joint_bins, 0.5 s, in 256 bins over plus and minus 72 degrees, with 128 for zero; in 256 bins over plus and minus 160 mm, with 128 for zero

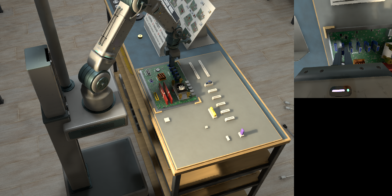R joints -26 37 -5 108 5 35 18, 515 183 65, 0 0 -100, -1 -100 0, 7. Torso joints 541. Base. Camera -25 -1017 1257, 20 63 -75, 95 -32 -1

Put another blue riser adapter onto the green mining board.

128 130 128 128 128 125 129 0 128 128 128 128
